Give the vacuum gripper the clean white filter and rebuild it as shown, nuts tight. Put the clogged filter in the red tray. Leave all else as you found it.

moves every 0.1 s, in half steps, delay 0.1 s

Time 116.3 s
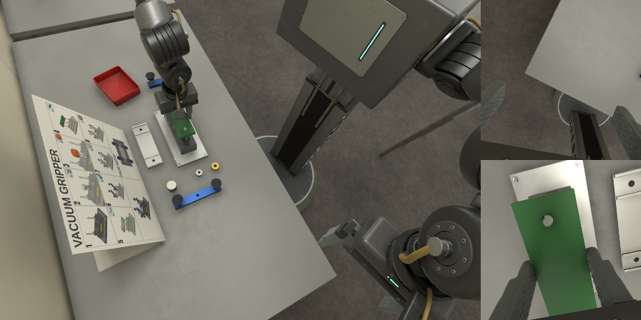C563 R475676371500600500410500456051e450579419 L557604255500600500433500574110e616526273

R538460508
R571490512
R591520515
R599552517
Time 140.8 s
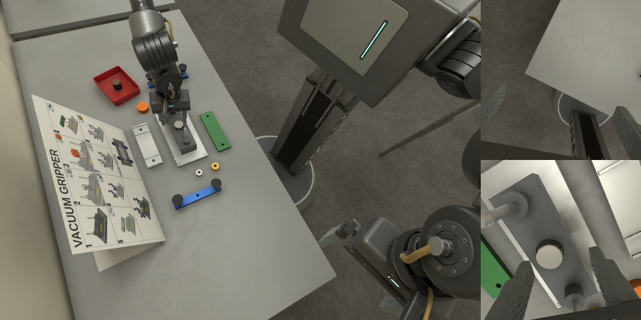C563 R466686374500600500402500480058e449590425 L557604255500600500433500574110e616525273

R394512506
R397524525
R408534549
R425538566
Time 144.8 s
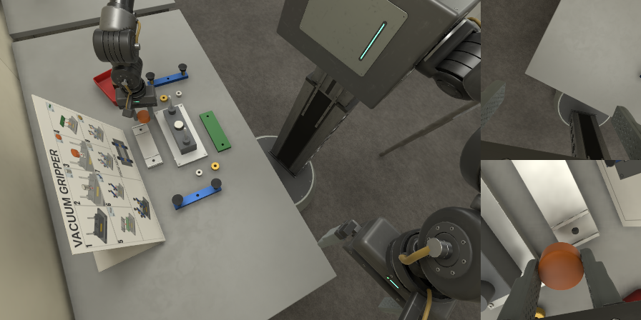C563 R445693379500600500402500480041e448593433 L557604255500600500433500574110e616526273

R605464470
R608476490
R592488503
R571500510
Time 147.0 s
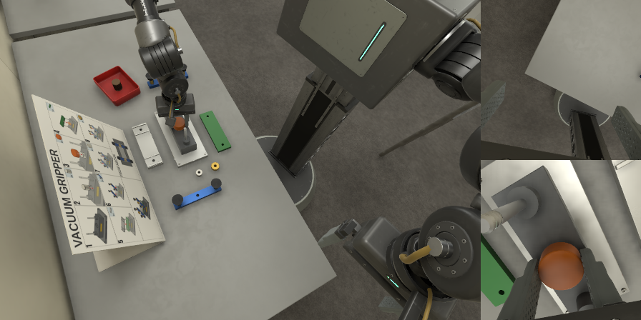C563 R473693375500600500402500480041e450595423 L557604255500600500433500574110e616526274

R500510500
R500506500
hold
hold
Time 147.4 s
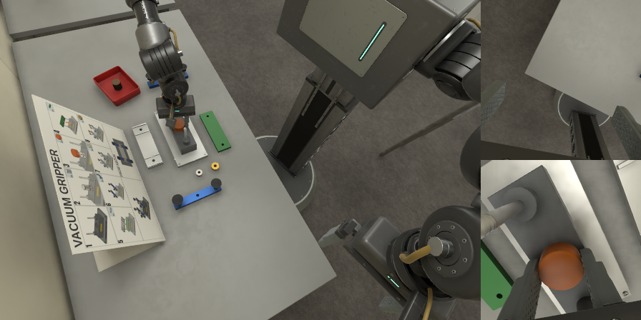C563 R473695375500600500402500480041e450596423 L557604255500600500433500574110e616526274

hold
R500500500
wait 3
R500500500500500500527
hold
hold
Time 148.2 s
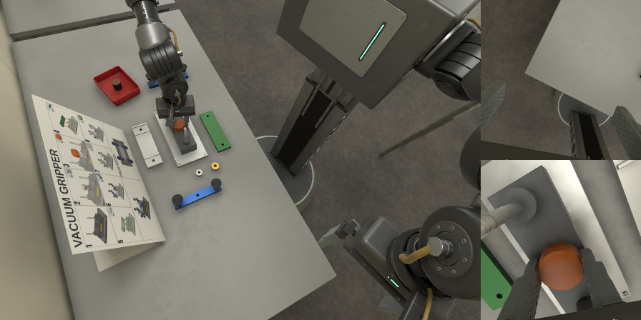C563 R473695375500600500402500480046e450596423 L557604255500600500433500574110e616526274

hold
R500500500
hold
R500496500
R500478500
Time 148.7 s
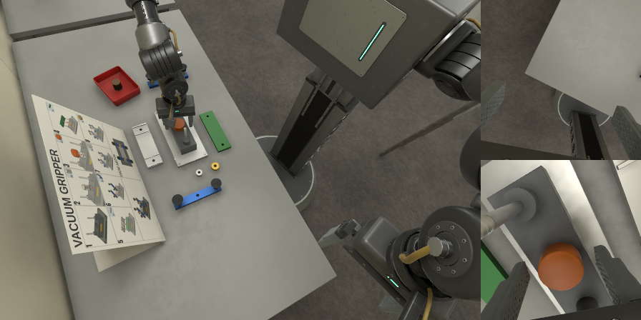C563 R473695375500600500402500480068e450596423 L557604255500600500433500574110e616526274

R506458500
R524450501500494500500
R550458503500488500500
R584476504500482500500
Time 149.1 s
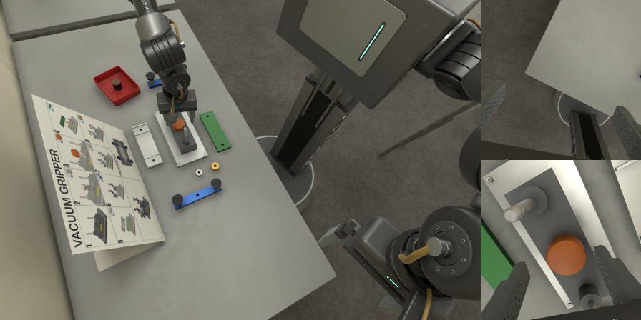C563 R477687375500600500403500477068e449591422 L557604255500600500433500574110e616526274

R608494502500476500500e518492433
R618522504500474500500e529506412
R610542504500474500500e537530412
R586562503502480500500e533556434
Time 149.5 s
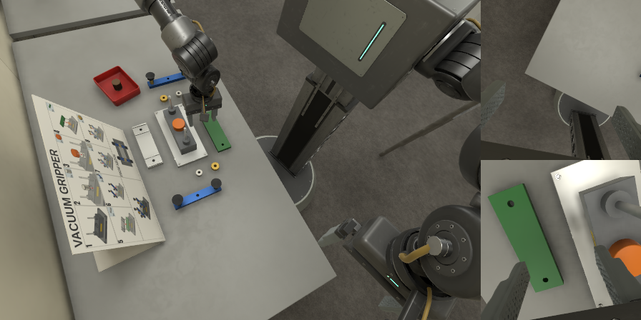C563 R498689376500600500408500461068e454593408 L557604255500600500433500574110e616526274

R560568503500486500500e532568456
R530560502e519554481
R512544503
R502522500
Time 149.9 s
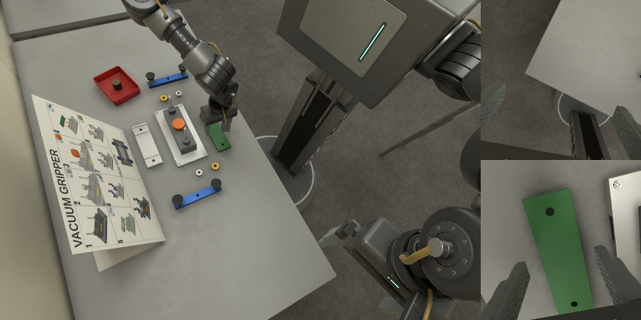C563 R506700376500600500410500456068e458602402 L557604255500600500433500574110e616526274

hold
hold
hold
R500502502
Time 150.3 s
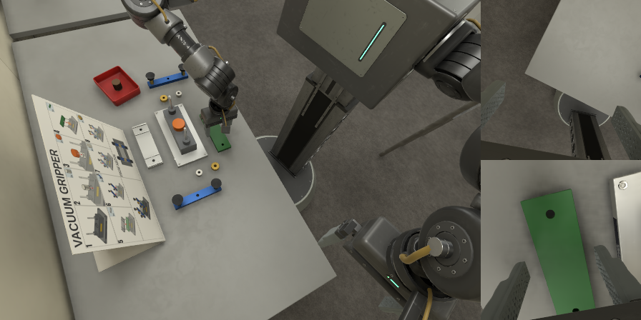C563 R506702376500600500410500456068e459604402 L557604255500600500433500574110e616526274

R498512502
R498522502
R500528500
R500528500
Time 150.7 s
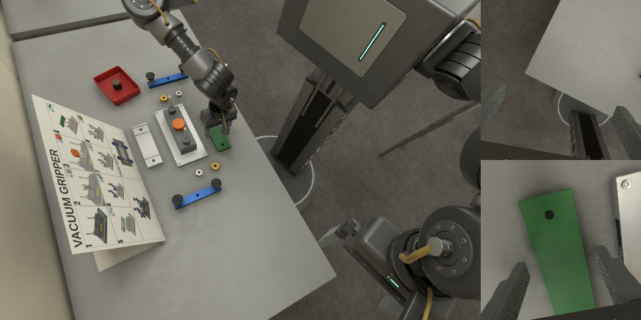C563 R506704376500600500410500456068e459606403 L557604255500600500433500574110e616526274

R500524500
R500518500
R500512500
hold
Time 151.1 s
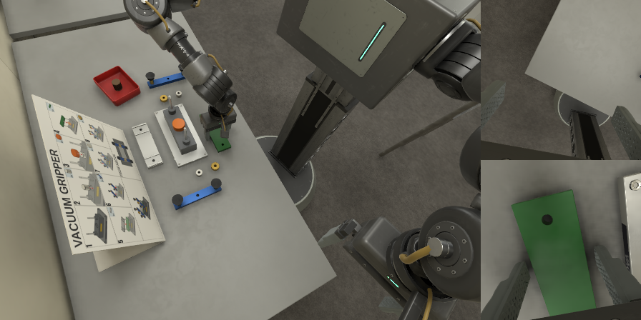C563 R506709376500600500410500456068e460610403 L557604255500600500433500574110e616526274

hold
hold
R500498502500500500474
hold
hold
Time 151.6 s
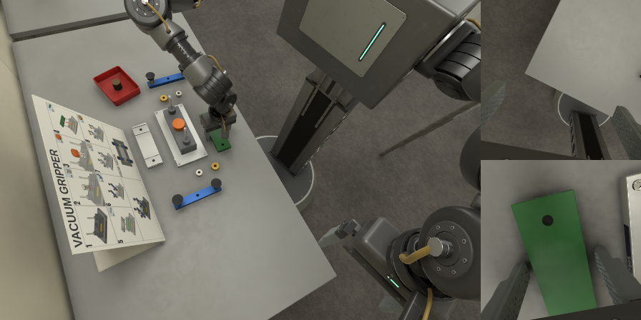C563 R506709376500600500410500456059e460610404 L557604255500600500433500574110e616526274

R500500500
R500496500
R500478500
R498454498
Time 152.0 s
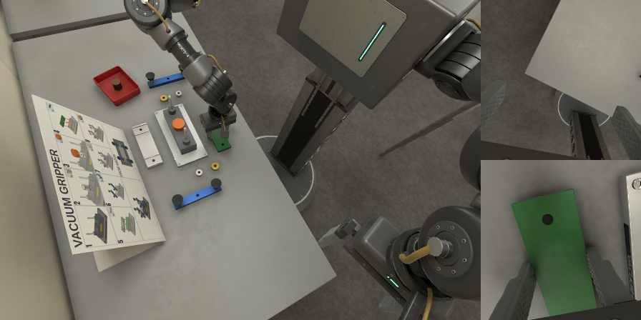C563 R506709377500600500410500456051e460610404 L557604255500600500433500574110e616526274

R492422498
R484398497
R472388493
R458392492e479400521
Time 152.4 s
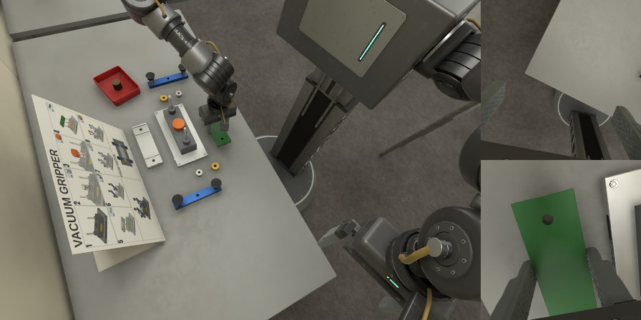C563 R504693376500600499410499456051e456596404 L557604255500600500433500574110e616526274

R441400489e476404535
R427410488e479410549
R415426484
R409444485
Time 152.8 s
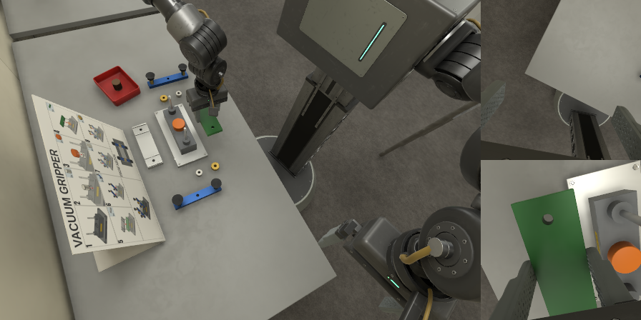C563 R494676374500600500410499456051e453582410 L557604255500600500433500574110e616526274

R417468484
R431488488
R454504492
R474512495
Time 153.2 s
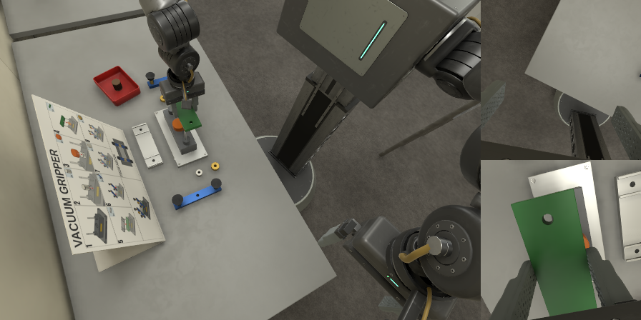C563 R477669371500600500410500456051e450575420 L557604255500600500433500574110e616526273

R490510499
R498504500500500500500
hold
hold
hold
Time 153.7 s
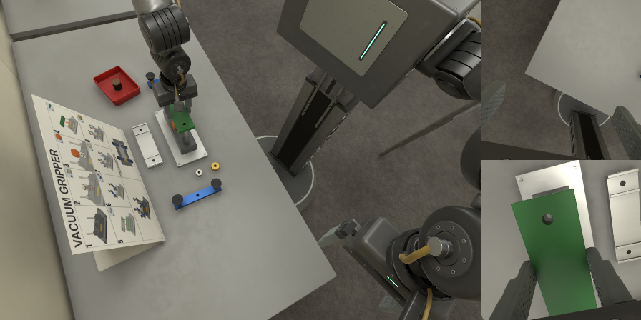C563 R475671371500600500410500456051e450577420 L557604255500600500433500574110e616526273

R500502500
R500504500
R500508502
R500510502
R500512502
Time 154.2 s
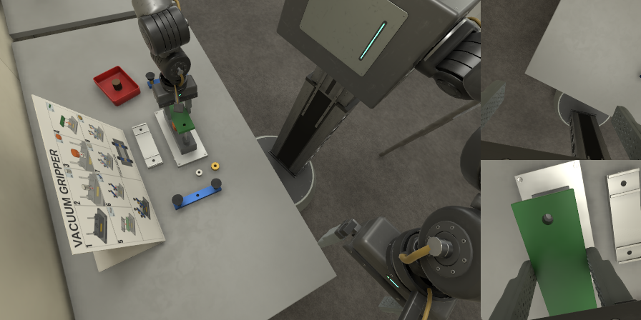C563 R475672371500600500410500456051e450578420 L557604255500600500433500574110e616526273

R500512500
R502510500
R502510500
R500510500
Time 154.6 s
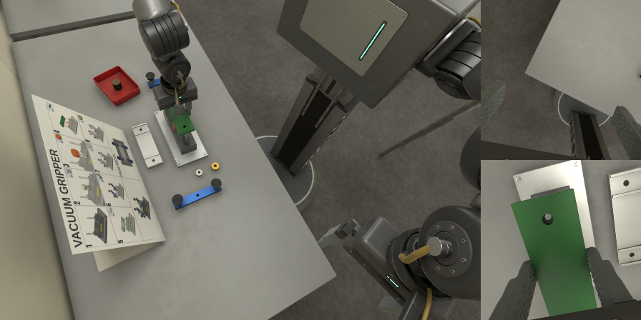C563 R475675371500600500410500456051e450579419 L557604255500600500433500574110e616526273

R500512500
R500512500
R500512500
R500510500
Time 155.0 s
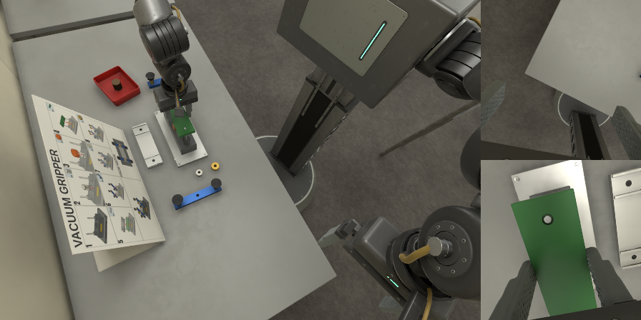C563 R475677371500600500410500456051e450581419 L557604255500600500433500574110e616526273

R500510502
R502510502
R500512500
R500512500
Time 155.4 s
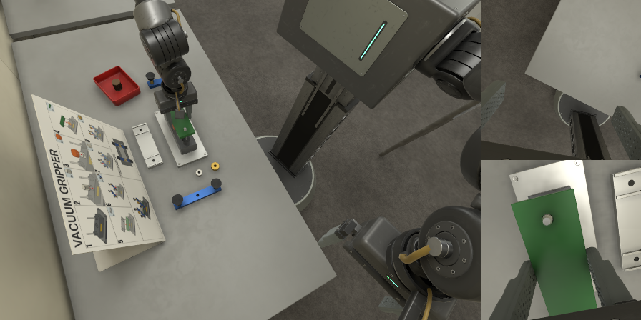C563 R475679371500600500410500456051e450583419 L557604255500600500433500574110e616526273

R500510500
R500510500
R500510500
R500512500
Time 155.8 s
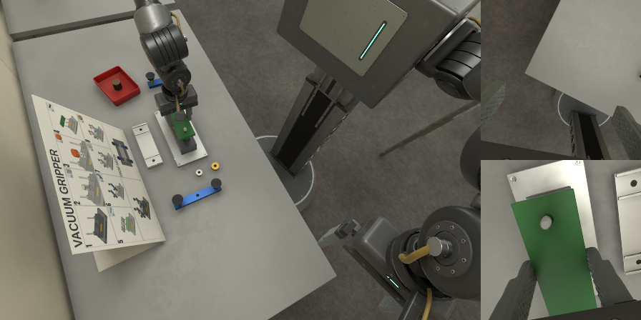C563 R475682371500600500410500456051e450585419 L557604255500600500433500574110e616526273

R502510502
R502510502
R500510500
R500512500
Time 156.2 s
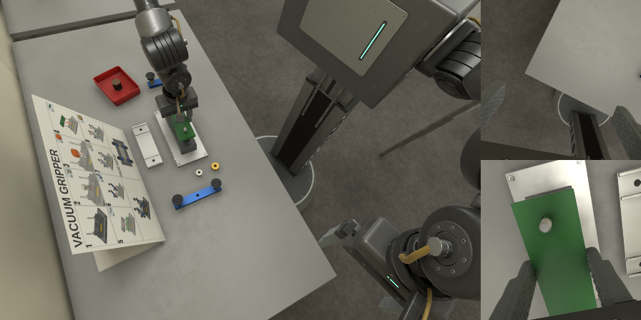C563 R475684371500600500410500456051e450586418 L557604255500600500433500574110e616526273

R500512500
R500512500
R500510500
R500510500
